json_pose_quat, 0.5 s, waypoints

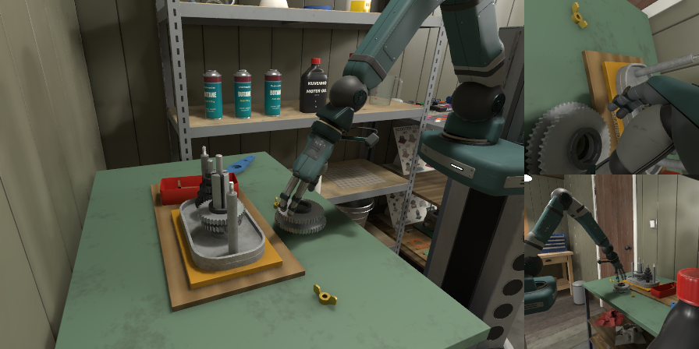R 558 158 866, 12 -32 -94, 69 71 -15, 84, tips 15 -3 125, 24 96 126, 6 97 126. Camera 716 764 1176, -11 -92 -38, -99 12 1
{"arm": {"position": [0.558, 0.158, 0.866], "rotation": [0.117, 0.360, 0.917, -0.129], "gripper": 0.084, "thumb": [0.015, -0.003, 0.125], "index": [0.024, 0.096, 0.126], "middle": [0.006, 0.097, 0.126]}}

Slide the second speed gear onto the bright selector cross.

{"arm": {"position": [0.558, 0.157, 0.835], "rotation": [0.117, 0.364, 0.915, -0.129], "gripper": 0.085, "index": [0.023, 0.096, 0.125]}}
